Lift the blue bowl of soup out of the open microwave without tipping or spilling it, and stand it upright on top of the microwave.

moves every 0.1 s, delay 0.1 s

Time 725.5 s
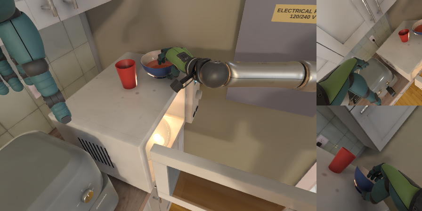C541 R498585396463573558458431559044t515517624i521576626m504576625r487577622l473579609e612576353 L458532295500600500576500434096t515512623i521394624m504394625r487393622l472396602e496531212

R502495497t500496500i500504500m500504500r500504500l500504500
R505490493t500491500i500509500m500509500r500509500l500510500
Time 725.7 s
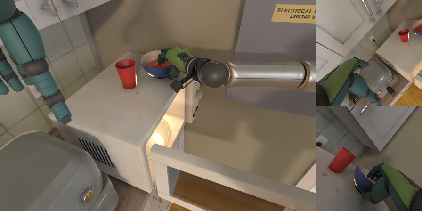C541 R498585396463573558458431559044t515517624i521576626m504576625r487577622l473579609e612576353 L458532295500600500576500434096t515512623i521394624m504394625r487393622l472396602e496531212

R508485488t500487500i500513500m500512500r500513500l500510500
R510483484e510488504
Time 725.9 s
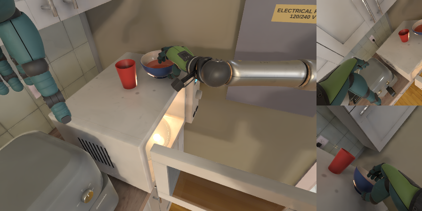C541 R499582395463572558458431559051t515514624i521580626m504580625r487580622l473583609e613575353 L458532296500600500576500434096t515512623i521394624m504394625r487393622l472396602e496531212

R514480478e514476503
R517479472e517473503
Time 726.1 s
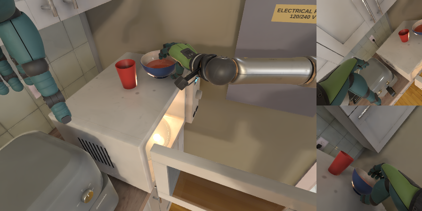C541 R501579392463572558458431559067t515506624i521588626m504588625r487589622l473589609e615573354 L458532296500600500576500434096t515512623i521394624m504394625r487393622l472396602e496531212

R519478470l500501500e516479503
R518481472e513485503
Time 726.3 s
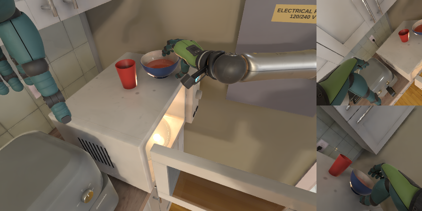C541 R505574386463572559458431559070t515504624i521589626m504589625r487590622l473589609e618567355 L458532295500600500576500434096t515512623i521394624m504394625r487393622l472396602e496531212

R514485479l500502500e510489501
R509489485e506492500
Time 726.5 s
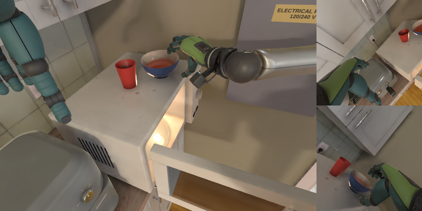C541 R509570380463572558458431559070t515504624i521589626m504589625r487590622l473591609e621563355 L458532296500600500576500434096t515512623i521394624m504394625r487393622l472396602e496531212

R505494492
hold
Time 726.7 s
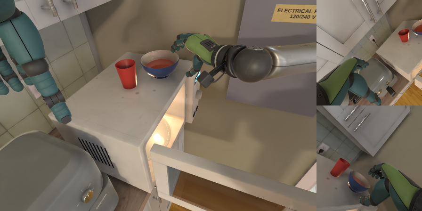C541 R511567376463572559458431559070t515504624i521589626m504589625r487590622l473590609e622562356 L458532295500600500576500434096t515512623i521394624m504394625r487393622l472396602e496531212

hold
hold
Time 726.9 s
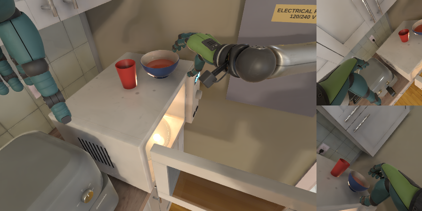C541 R512567376463573558458431559070t515504624i521589626m504589625r487590622l473590609e623561356 L458532295500600500576500434096t515512623i521394624m504394625r487393622l472396602e496531212

hold
hold
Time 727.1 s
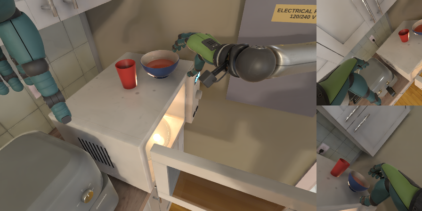C541 R512567376464573558458431559070t515504624i521589626m504589625r487590622l473590609e623561356 L458532295500600500576500434096t515512623i521394624m504394625r487393622l472396602e496531212

hold
hold
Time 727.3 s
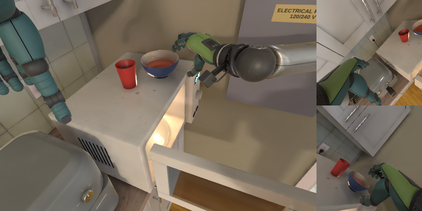C541 R512567376464573558458431559070t515504624i521589626m504589625r487590622l473590609e623561356 L458532295500600500576500434096t515512623i521394624m504394625r487393622l472396602e496531212

hold
hold
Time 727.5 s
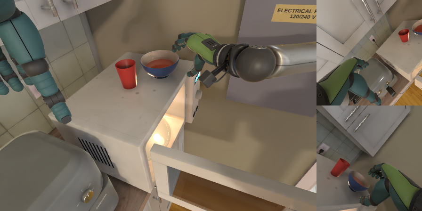C541 R512567376464573558458431559070t515504624i521589626m504589625r487590622l473590609e623561356 L458532295500600500576500434096t515512623i521394624m504394625r487393622l472396602e496531212

hold
hold
